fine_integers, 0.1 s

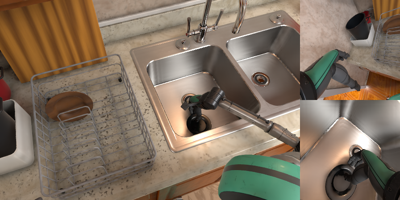R 246 -522 20, -16 20 -97, 63 -74 -26, 35, tips 15 22 124, 21 71 125, 4 72 125, -13 72 122, -28 74 109. L 443 103 452, 0 0 -100, -100 0 0, 96, tips 15 12 123, 21 -106 124, 4 -106 125, -13 -107 122, -28 -104 102. Camera 220 -18 914, 23 -47 -85, -90 -43 -1
24645,-52206,2008,-27149,-9973,1242,3467,1526,2181,12371,2074,7135,12486,404,7161,12491,-1282,7193,12166,-2770,7364,10918,44283,10346,45215,22241,-22155,31,9600,1509,1198,12309,2109,-10567,12423,399,-10621,12529,-1253,-10688,12155,-2814,-10438,10222

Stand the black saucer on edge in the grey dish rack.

24592,-52192,1825,-27112,-9955,1282,501,1726,4981,11571,2074,5835,12186,404,6461,12291,-1285,7133,12168,-2766,7278,10918,44301,10308,45217,22241,-22155,24,9600,1509,1198,12309,2109,-10567,12423,399,-10621,12529,-1253,-10688,12155,-2815,-10438,10221
